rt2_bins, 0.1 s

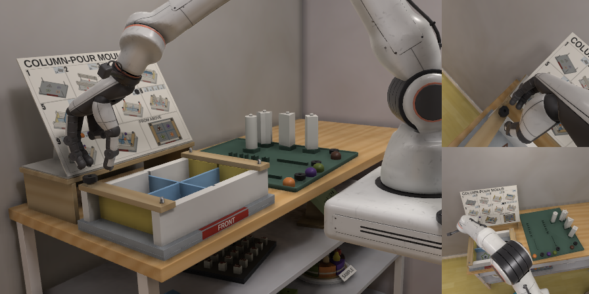R 648 343 155, 0 1 -100, 98 20 1, 42, tips 21 35 177, 34 98 178, 9 98 178, -14 57 94, -31 57 83. Base. Camera -218 1007 426, 60 -77 -23, -79 -61 -4

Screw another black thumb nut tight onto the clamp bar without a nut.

0 125 114 132 129 128 119 176 128 128 128 128 128 128 128 128 128 128 128 128 128 128 128 128 128 128
